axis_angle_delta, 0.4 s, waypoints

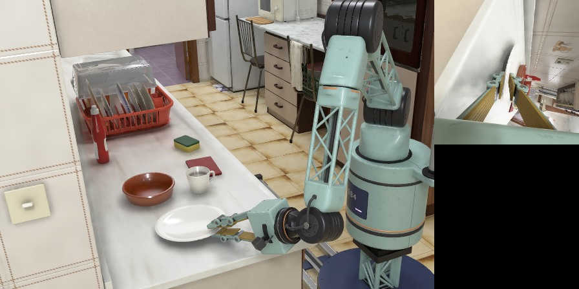R 763 226 33, 47 -80 -37, 19 -32 93, 14. Camera 1141 1347 814, -30 -86 -41, -93 35 -6

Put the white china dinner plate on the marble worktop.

position: -0.3 0.6 0.1; rotation: 0.84 0.54 0.06 1.5; gripper: 1.6
